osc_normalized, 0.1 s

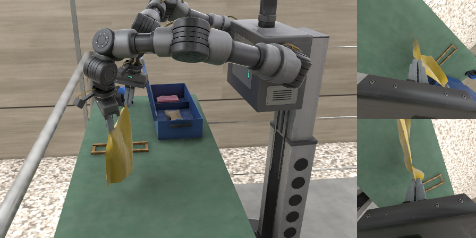R 576 27 291, 18 6 -98, 94 -30 16, 2. L 643 213 291, -5 -25 -97, 28 -93 23, 2. Base. Camera 615 1271 786, -16 -90 -41, -98 18 0

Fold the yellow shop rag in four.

[-0.006, -0.002, -0.033, 0.000, 0.000, 0.000, 1.00, -0.007, -0.002, -0.033, 0.000, 0.000, 0.026, 1.00, 0.000, 0.000, 0.000]
